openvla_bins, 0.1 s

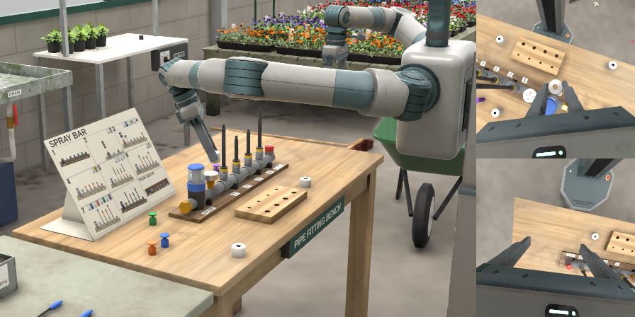R 327 -224 2554, 0 95 31, -44 28 -86, 128. L -71 -11 2143, 41 87 27, 0 30 -95, 37. Base. Camera 842, 0 -95 -31

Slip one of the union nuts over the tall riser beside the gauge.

128 128 128 128 128 128 255 130 111 141 128 91 116 0 128 128 128
